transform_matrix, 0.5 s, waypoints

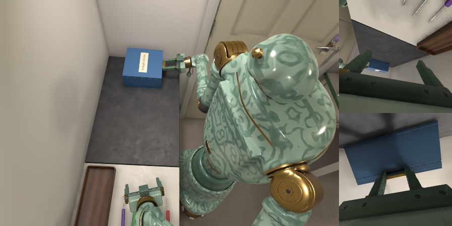R 211 -559 91, 94 -23 -27, 24 97 1, 44. L 445 88 157, 1 -67 -74, 100 0 1, 110. Base. Camera 449 251 1007, -18 -47 -87, -97 22 8
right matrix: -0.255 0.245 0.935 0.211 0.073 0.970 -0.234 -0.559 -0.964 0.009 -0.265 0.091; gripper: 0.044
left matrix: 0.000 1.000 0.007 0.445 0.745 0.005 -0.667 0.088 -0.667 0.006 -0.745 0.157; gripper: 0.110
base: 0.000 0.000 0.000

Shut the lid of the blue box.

right matrix: -0.269 0.244 0.932 0.210 0.086 0.970 -0.229 -0.559 -0.959 0.018 -0.282 0.085; gripper: 0.057
left matrix: 0.000 1.000 0.007 0.446 0.745 0.005 -0.667 0.087 -0.667 0.005 -0.745 0.157
